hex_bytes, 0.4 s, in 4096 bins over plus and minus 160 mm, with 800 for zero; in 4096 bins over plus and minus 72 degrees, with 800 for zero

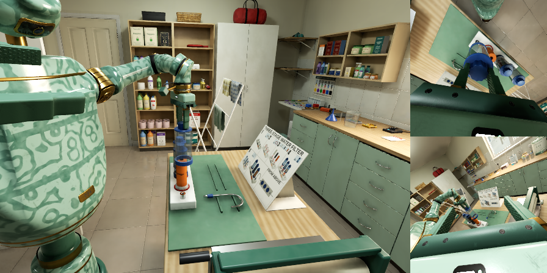R -173 19 246, 62 7 78, 71 36 -60, 110. L -81 230 804, 0 100 2, -55 -1 83, 39. Base. Camera 608, 1 33 94, 100 -2 0

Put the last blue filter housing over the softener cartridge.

8007FB8028008008000006C6AE086D805805703B94800800800
